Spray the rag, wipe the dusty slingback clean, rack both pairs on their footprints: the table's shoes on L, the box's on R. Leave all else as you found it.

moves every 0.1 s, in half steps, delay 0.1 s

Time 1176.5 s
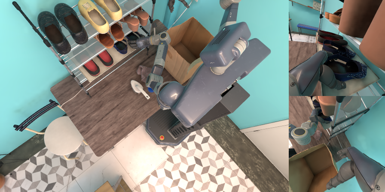C572 R566734474553578467426561528096t515488623i521605624m504606625r487607622l472602603e628692453 L494780447448558563578503562083t515501624i521402624m504405625r487405621l473405607e527766358

hold
hold
Li500501500
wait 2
L509496484
L521492470
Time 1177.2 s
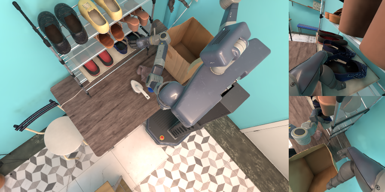C572 R566734474553578467426561528096t515488623i521605624m504606625r487607622l472602603e628692453 L495780446448558563578503562081t515501624i521406625m504405625r487405622l472404607e527767357

L531490460
L535486453
L537484445498504499500
L536482438498510499500t500503500i500496500m500496500r500497500l500497499e496524457
L534480425500516500500t500511499i500491500m500488500r500489500l500492496
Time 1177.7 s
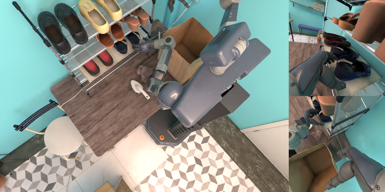C572 R566734474553578467426561528096t515488623i521605624m504606625r487607622l472602603e628692453 L504777435450559564580503560081t515501624i521405625m504405625r487405622l472404607e528773347

L531478414500520500500r500489500
L530476416500522500500i500494499l499494497
L527478426502520501500
L519484444502514501500
L512490466499510502500
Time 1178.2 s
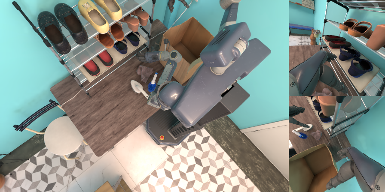C572 R566734474553578467426561528096t515488623i521605624m504606625r487607622l472602603e628692454 L513770413464558573590503543096t515512623i521394624m504394625r487393622l472396602e530781326

L506496485
hold
L499500497
hold
hold
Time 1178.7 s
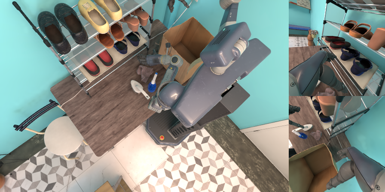C572 R566734474553578467426561528096t515488623i521605624m504606625r487607622l472602603e628692454 L514770412465559573591504541096t515512623i521394624m504394625r487393622l472396602e531781324

hold
hold
hold
hold
hold
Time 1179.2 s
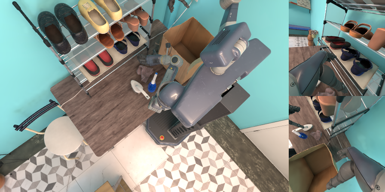C572 R566734474553578467426561528096t515488623i521605624m504606625r487607622l472602603e628692454 L514770412465559573591504541096t515512623i521394624m504394625r487393622l472396602e531781324

hold
L500498496
hold
hold
hold
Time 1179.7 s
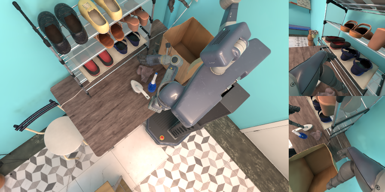C572 R566734474553578467426561528096t515488623i521605624m504606625r487607622l472602603e628692453 L514770412465559573591504541096t515512623i521394624m504394625r487393622l472396602e531781324

done
